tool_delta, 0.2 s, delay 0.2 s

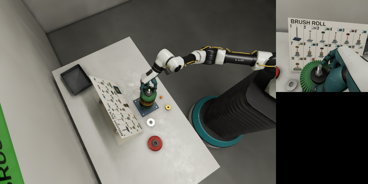R 84 895 357, 11 87 -49, -98 0 -21, 34, tips 15 13 124, 15 81 125, 6 44 74, -10 40 66, -22 39 60. Base. Camera 1145, 2 93 37, 100 -2 0

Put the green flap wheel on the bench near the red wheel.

R499500505500500500497t500506500i500494500m500500501r500500500l500500500 B500500500
